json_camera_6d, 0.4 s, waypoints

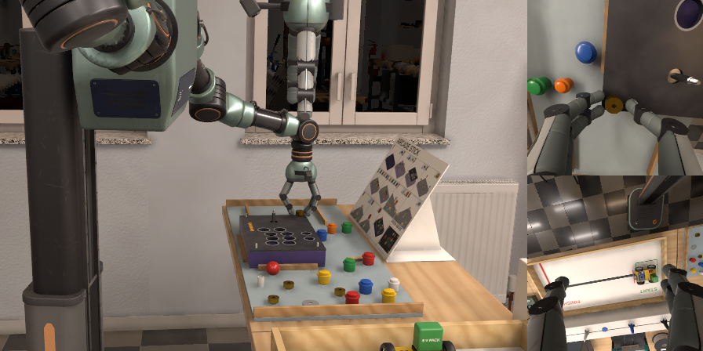R 50 -98 908, -3 97 23, 2 -23 97, 126, tips 0 -75 146, 12 74 147, -12 74 147. L 104 99 2039, -3 97 23, -98 1 -18, 29, tips 0 24 145, 12 -23 147, -12 -22 147. Base. Camera 649, 2 -97 -23
{"right": {"position": [0.050, -0.098, 0.908], "rotation": [-0.999, -0.030, 0.015, 0.021, -0.231, 0.973], "gripper": 0.126, "thumb": [0.000, -0.075, 0.146], "index": [0.012, 0.074, 0.147], "middle": [-0.012, 0.074, 0.147]}, "left": {"position": [0.104, 0.099, 2.039], "rotation": [0.176, 0.232, -0.957, -0.984, 0.014, -0.178], "gripper": 0.029, "thumb": [0.000, 0.024, 0.145], "index": [0.012, -0.023, 0.147], "middle": [-0.012, -0.022, 0.147]}, "base": [0.000, 0.000, 0.000]}

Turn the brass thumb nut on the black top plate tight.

{"right": {"position": [0.050, -0.097, 0.908], "rotation": [-0.999, -0.030, 0.015, 0.021, -0.233, 0.972], "gripper": 0.126, "thumb": [0.000, -0.075, 0.146], "index": [0.012, 0.074, 0.147], "middle": [-0.012, 0.074, 0.147]}, "left": {"position": [0.105, 0.099, 2.038], "rotation": [0.903, 0.122, -0.412, -0.428, 0.195, -0.882], "gripper": 0.030, "thumb": [0.000, 0.023, 0.146], "index": [0.012, -0.023, 0.147], "middle": [-0.012, -0.022, 0.147]}, "base": [0.000, 0.000, 0.000]}
